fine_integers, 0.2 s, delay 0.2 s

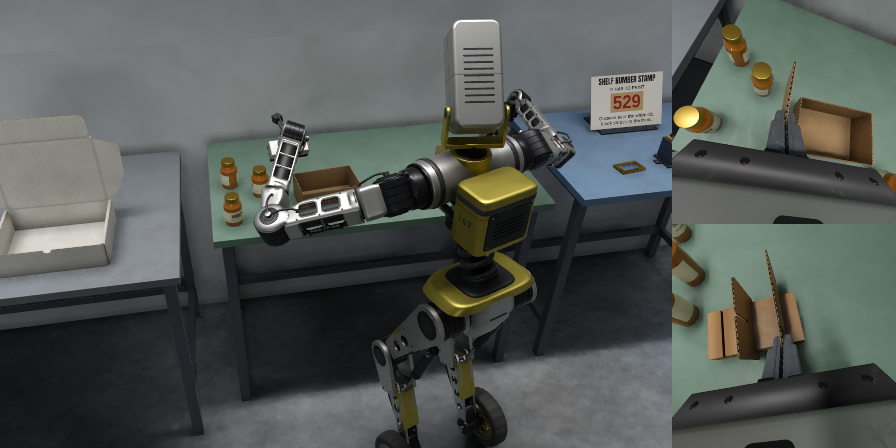R 472 -431 64, 21 60 -77, 95 -32 0, 2. L 522 286 186, 62 -14 -77, -22 -97 0, 2. Base. Camera -981 977 1174, 69 -40 -60, -50 -87 1
47213,-43068,6440,-21422,-15323,-7726,194,52203,28572,18615,28645,-3221,10374,194,0,0,0

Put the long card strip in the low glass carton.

47193,-43081,6483,-21431,-15326,-7715,0,52201,28574,18614,28642,-3221,10387,9,0,-2,-3
